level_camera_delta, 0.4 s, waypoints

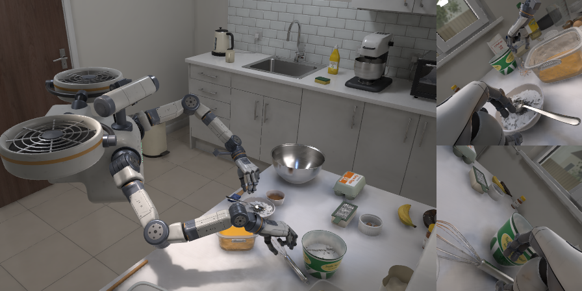R 230 891 1022, 33 94 -8, 91 -30 28, 38, tips 14 20 124, 23 73 125, 6 74 125, -10 40 66, -21 39 59. L 138 899 1396, 13 93 -35, -48 37 80, 30, tips 15 -24 124, 23 -69 125, 6 -70 125, -10 -41 66, -21 -40 59. Camera 975, 1 44 90, 100 -1 0

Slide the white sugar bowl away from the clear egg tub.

R500500500500500500501t500500500i500500500m500500500r500500499l500500500 L501516493500500500493t500495500i500504500m500503500r500500500l499500500
